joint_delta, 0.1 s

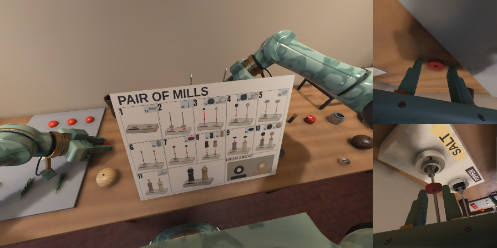R joints 84 54 -69 91 127 -81 -15, 575 -223 109, 21 57 -79, -94 35 0, 25. L joints 87 77 -97 127 83 -46 19, 455 242 16, 41 -45 -79, 74 67 0, 42. Torso joints 282. Base. Head -9 51. Camera 165 -13 431, 62 -10 -77, -16 -99 0

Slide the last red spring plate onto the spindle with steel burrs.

R490502479500486534477476 L500500500499501500499460 B500500500 E500500
